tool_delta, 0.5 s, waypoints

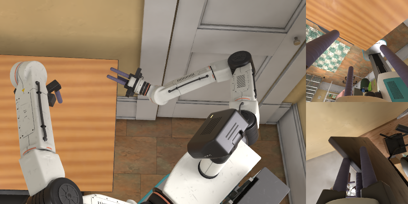R -92 1436 880, -92 -12 36, 1 94 35, 27. L -298 1176 552, 0 100 0, 71 0 70, 116. Camera 2240, 6 89 46, 100 -7 0

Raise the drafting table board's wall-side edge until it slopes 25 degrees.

R497451498504500492473 L497500499500500500500
